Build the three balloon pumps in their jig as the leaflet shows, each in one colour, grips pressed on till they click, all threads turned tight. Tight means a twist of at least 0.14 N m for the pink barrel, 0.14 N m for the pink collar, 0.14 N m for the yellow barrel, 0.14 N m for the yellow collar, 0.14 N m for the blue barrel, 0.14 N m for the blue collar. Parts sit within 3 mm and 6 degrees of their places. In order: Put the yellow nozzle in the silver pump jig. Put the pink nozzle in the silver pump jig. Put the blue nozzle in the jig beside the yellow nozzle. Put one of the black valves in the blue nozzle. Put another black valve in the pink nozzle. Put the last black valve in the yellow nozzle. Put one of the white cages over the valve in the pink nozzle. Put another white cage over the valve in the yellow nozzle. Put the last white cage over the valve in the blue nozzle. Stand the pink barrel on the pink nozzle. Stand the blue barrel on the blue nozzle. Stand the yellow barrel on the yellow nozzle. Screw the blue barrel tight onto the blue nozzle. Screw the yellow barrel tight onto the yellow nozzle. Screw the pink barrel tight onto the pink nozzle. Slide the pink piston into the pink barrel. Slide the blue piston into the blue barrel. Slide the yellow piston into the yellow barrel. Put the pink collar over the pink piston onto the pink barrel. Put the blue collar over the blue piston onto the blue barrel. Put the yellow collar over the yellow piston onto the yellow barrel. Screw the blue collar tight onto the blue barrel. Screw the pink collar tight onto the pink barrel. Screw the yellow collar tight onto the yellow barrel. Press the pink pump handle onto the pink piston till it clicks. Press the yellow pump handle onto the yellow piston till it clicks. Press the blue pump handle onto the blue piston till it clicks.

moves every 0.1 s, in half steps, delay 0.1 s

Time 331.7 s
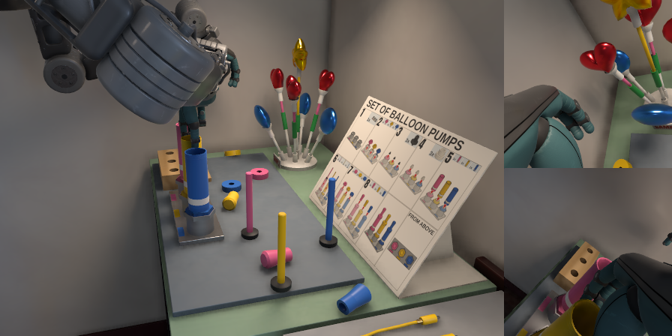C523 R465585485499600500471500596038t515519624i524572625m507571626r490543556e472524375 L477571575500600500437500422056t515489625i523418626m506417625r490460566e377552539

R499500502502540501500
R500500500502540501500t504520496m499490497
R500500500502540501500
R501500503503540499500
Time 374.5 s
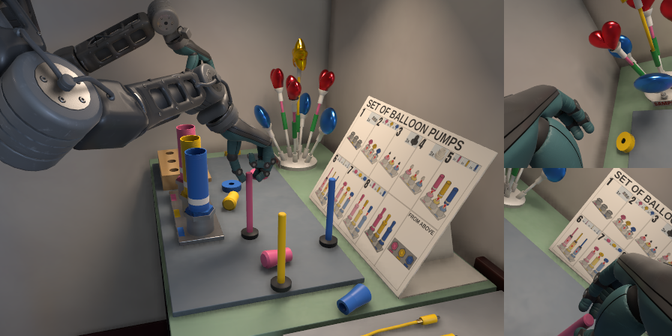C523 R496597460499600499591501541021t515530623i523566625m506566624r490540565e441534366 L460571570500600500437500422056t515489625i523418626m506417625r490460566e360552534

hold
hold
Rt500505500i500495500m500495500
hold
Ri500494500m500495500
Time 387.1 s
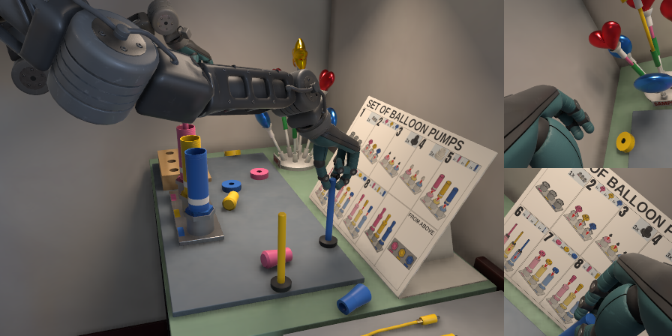C523 R538596451499600499591501542004t515535624i524553626m506556625r490540563e456525378 L460571570500600500437500422056t515489625i523418626m506417625r490460566e360552534

R498456499r500500497
R490428502500494500500m500493497r500500497
R473410505500484500500
R439408510500464500500r500501497
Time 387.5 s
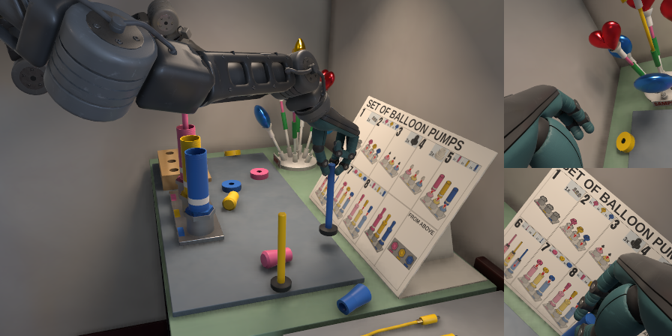C523 R537586451499600499590501544004t515535624i524553626m506556625r490540559e457523374 L460571570500600500437500422056t515489625i523418626m506417625r490460566e360552534

R406416514500446500500e497462429
R387426518500434500500
R381428520499430502500t501514495r500501499
R379430521499430502500
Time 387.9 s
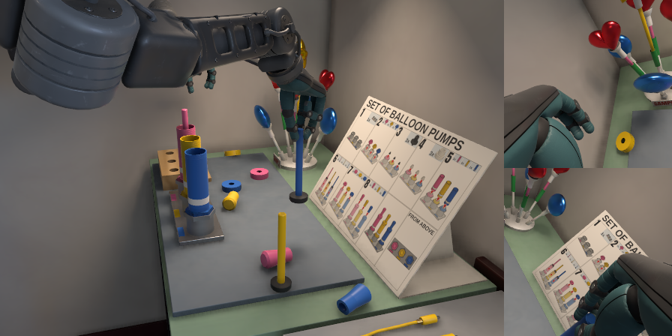C523 R515567455500600499563501578004t515535624i524553626m506556625r490542556e456514359 L460571570500600500437500422056t515489625i523418626m506417625r490460566e360552534

R379428521499430502500
R379430521499430502500
R382430523499430502500
R388432521499434502500
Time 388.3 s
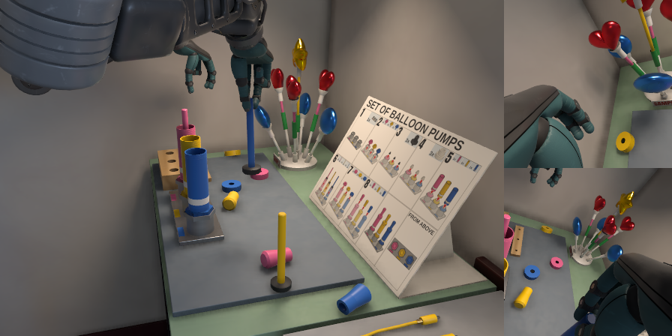C523 R494555459501600498525501597004t515535624i524553626m506556625r490542556e455510354 L460571570500600500437500422056t515489625i523418626m506417625r490460566e360552534

R396436518499438502500
R408446515499446502500
R424462514501456503500
R451492509501472503500
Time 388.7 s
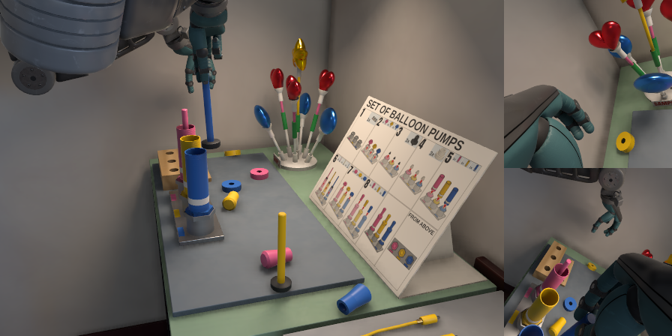C523 R473542463501600499482501598004t515535624i524553626m506556625r490542556e458506355 L460571570500600500437500422056t515489625i523418626m506417625r490460566e360552534

R476518504499486502500
R493522501
R499510502
hold
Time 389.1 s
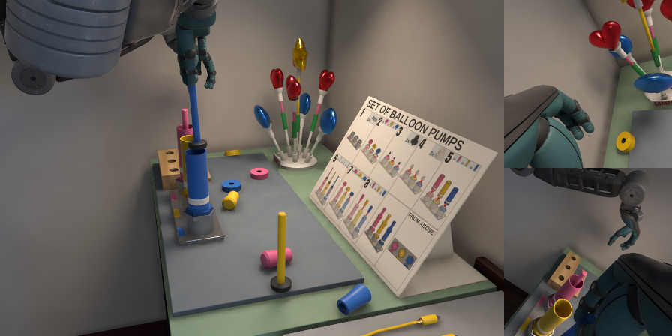C523 R469545464501600499476502597004t515535624i524553626m506556625r490542556e458507356 L460571570500600500437500422056t515489625i523418626m506417625r490460566e360552534

hold
R500502500
R500506500502500501500
R500510500503500504500
R501512498
